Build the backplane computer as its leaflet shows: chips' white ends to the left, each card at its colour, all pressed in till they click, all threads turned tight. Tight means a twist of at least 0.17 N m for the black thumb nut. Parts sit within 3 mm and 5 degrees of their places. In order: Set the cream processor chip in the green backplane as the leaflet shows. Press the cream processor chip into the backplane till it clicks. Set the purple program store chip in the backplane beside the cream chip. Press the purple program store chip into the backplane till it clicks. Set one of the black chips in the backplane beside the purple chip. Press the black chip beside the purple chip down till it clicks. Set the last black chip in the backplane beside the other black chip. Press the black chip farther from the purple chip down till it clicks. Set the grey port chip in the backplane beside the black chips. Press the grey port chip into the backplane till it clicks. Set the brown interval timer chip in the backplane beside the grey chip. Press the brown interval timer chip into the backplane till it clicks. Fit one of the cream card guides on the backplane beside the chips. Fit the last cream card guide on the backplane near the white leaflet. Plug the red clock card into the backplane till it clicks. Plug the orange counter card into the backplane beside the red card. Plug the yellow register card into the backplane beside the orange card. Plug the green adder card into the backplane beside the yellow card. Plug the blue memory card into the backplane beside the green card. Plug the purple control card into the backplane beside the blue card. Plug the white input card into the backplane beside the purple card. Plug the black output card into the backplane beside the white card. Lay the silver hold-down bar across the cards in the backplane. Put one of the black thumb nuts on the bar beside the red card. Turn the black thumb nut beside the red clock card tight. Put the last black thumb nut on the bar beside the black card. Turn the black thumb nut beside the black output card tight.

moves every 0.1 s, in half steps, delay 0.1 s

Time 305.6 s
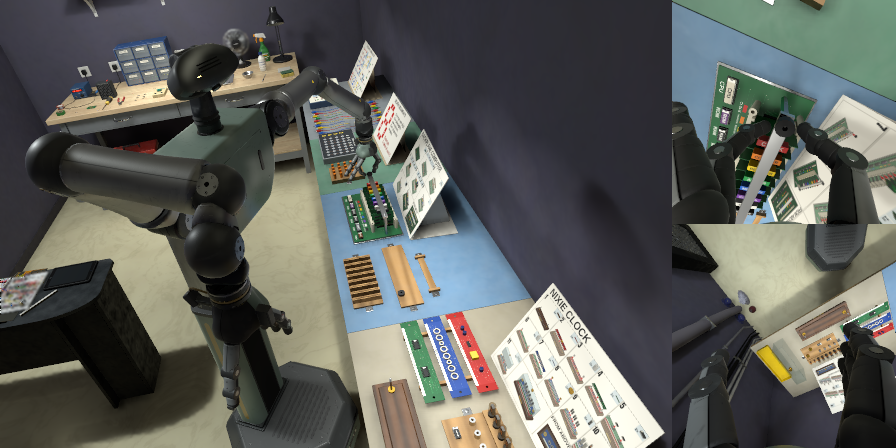C537 R454654370499600501533499594126t500425645i523574647m500574647r477574647e390577409 L505768702500600500586501551029t500525645i523398630m500477646r477398630e465643660

L499498498500392500500
L497498499500392500500
L496498497500390500500
L497498499500390500500r500498498
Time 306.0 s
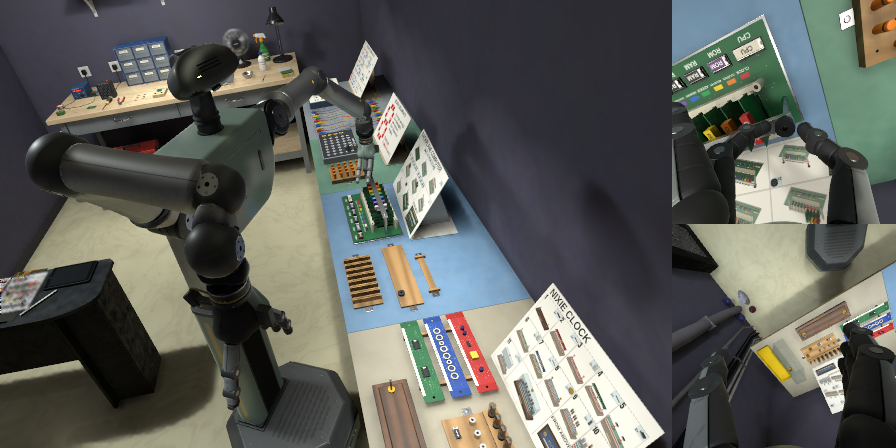C537 R454654370499600501533499594126t500425645i523574647m500574647r477574647e390577409 L506768702500600500522500597030t500525645i523397629m500477646r477399631e465644660

L499498498498392501500
L499498498498392501500
L498498501500392500500
L497498499500392500500
